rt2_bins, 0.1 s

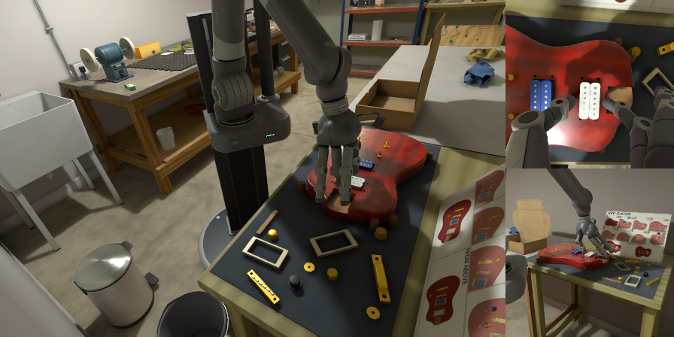R 483 209 931, 21 16 -97, 67 -74 2, 47, tips 0 -37 175, 30 113 166, 0 34 178, -30 115 165. Base. Camera 995 -121 1386, -81 13 -58, 24 96 -11

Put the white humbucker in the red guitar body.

0 133 124 136 128 128 125 118 128 123 128 128 130 127 128 134 128 128 129 127 128 128 128
